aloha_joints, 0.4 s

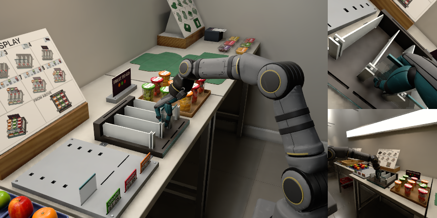R joints 43 27 17 82 12 51 -32, 524 -192 856, -17 11 -98, 99 0 -17, 0, tips 12 37 104, 18 42 105, 3 41 104. Torso joints 377. Base. Camera 135 700 1401, 36 -82 -45, -91 -41 2
[0.744, 0.470, 0.300, 1.425, 0.214, 0.896, -0.556, 0.00, 0.012, 0.037, 0.104, 0.018, 0.042, 0.105, 0.003, 0.041, 0.104, 0.377, 0.000, 0.000, 0.000]

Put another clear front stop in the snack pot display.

[0.779, 0.513, 0.318, 1.416, 0.268, 0.902, -0.595, 0.00, 0.014, 0.045, 0.101, 0.017, 0.036, 0.103, 0.003, 0.040, 0.103, 0.377, 0.000, 0.000, 0.000]
